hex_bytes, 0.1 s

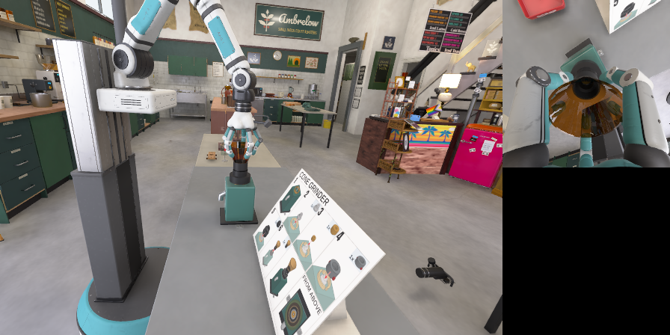R -24 241 850, 0 100 0, -98 0 -21, 75, tips 0 -45 146, 43 -13 146, 26 37 146, -27 36 146, -43 -13 146. Base. Camera 521, 2 33 94, 100 -6 0

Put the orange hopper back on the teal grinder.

7FF80381D8008008009F4800800800800800800800800800800800800800800800800800800
